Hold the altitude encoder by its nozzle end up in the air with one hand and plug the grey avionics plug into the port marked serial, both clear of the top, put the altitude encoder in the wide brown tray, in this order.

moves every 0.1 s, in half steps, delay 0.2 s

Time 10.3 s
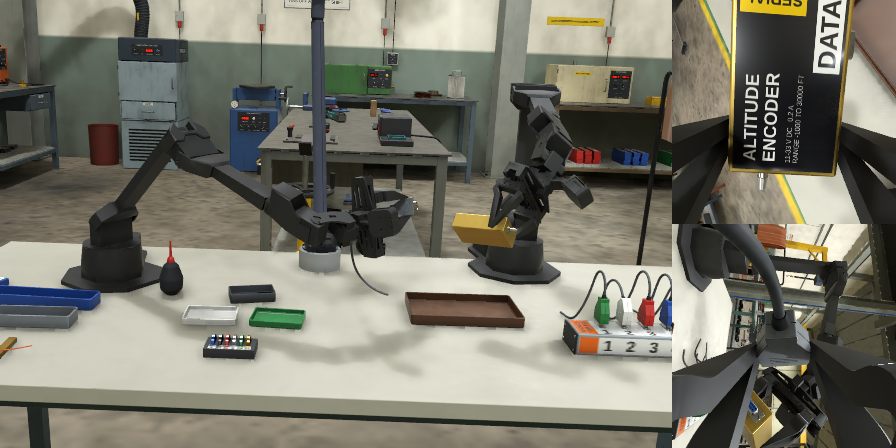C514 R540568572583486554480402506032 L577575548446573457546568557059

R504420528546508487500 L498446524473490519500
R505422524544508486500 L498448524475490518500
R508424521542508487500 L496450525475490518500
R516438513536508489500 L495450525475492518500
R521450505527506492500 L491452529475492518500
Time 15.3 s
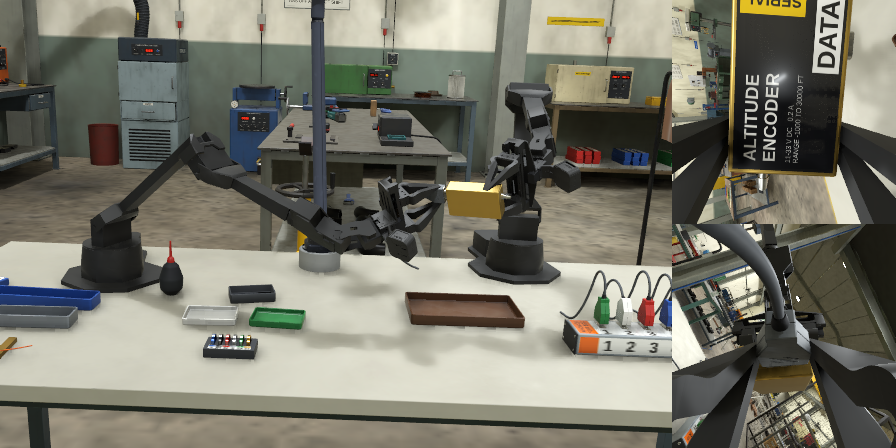C514 R554562569589462526474411462032 L575564559438543434524590536059

R488466449500512496500 L445478531495520504500
R489460470500506494500 L466476517495512504500
R492454490497502492500 L487474505495504504500
R493452505497500491500 L502474495493498505500
R495450517497496491500 L517472487493492505500
R494450519 L519472487
R495450517
R493452511497498491500 L510474492495494504500
R492452503497500492500 L501474497495498504500
R494452500 L499476498
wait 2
R494454500497500492520
hold
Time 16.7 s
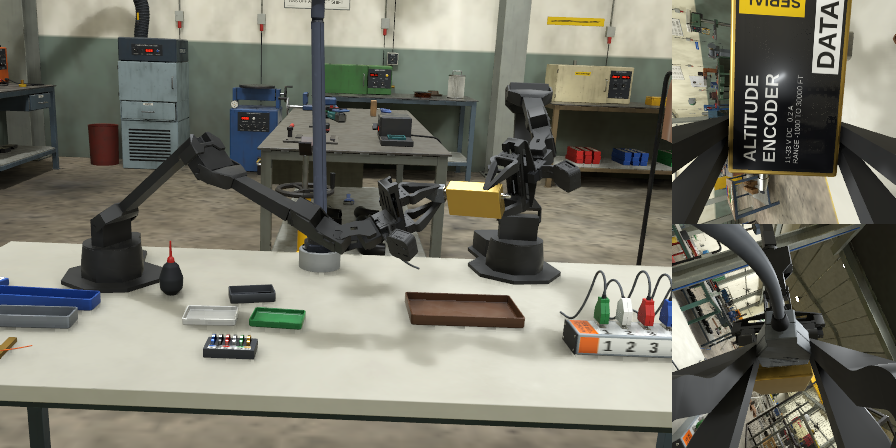C514 R554562569589462526473411462032 L575564559438542434524590535059

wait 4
R492452501
R489446498497500491500
R482440496496502489500
R471444491
R457450486
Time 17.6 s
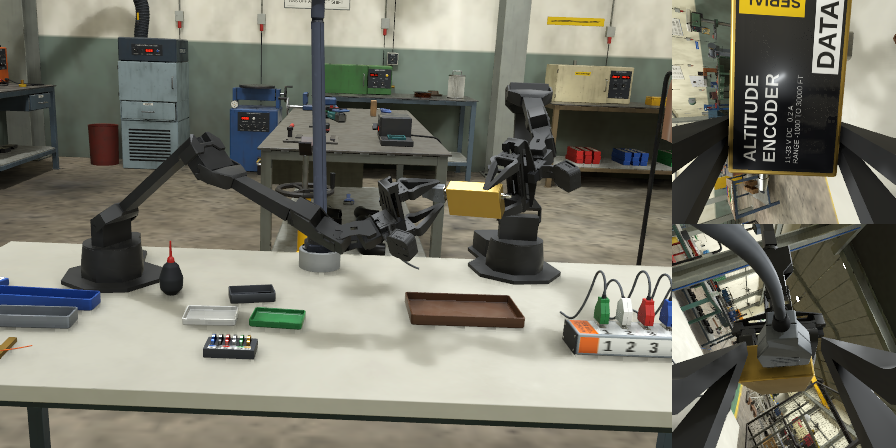C514 R554562569589462527474411462052 L575564559438542434524590535059

R439454478
R422458469 L497474499
R409452457497502491500 L498472501499496503500
R402440449497500491500 L499472503501494504500
R399424441 L498476507509490501500
